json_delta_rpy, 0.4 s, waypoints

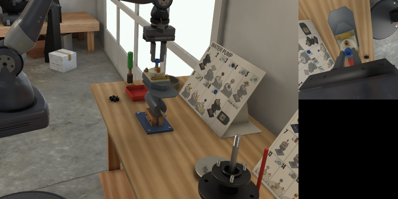R 567 -171 281, -1 0 -100, -98 22 1, 25. Base. Camera -101 -1210 700, 47 77 -43, 86 -51 4

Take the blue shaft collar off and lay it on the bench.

{"arm": {"position": {"x": 7.5, "y": 32.7, "z": 13.8}, "rotation": {"roll": 0.0, "pitch": -0.1, "yaw": 0.0}, "grip": 0.01}, "base": {"forward": 0.1, "left": -0.2, "turn_left": 0.0}}
